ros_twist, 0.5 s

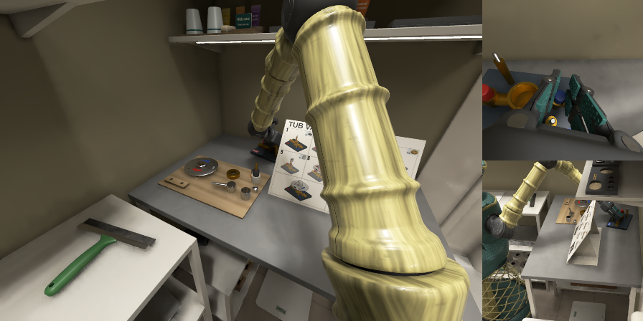R 748 -666 84, 10 -82 -57, -99 -12 0, 19. Base. Head -30 31. Camera 128 -46 495, 74 -43 -52, -51 -86 0

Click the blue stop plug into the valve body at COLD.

twist: {linear: {x: 0.000, y: -0.002, z: -0.024}, angular: {x: 0.00, y: 0.00, z: 0.00}}
gripper: {position: 0.000}
cmd_vel: {linear: {x: 0.000, y: 0.000}, angular: {z: 0.000}}
head: {pan: 0.00, tilt: 0.00}
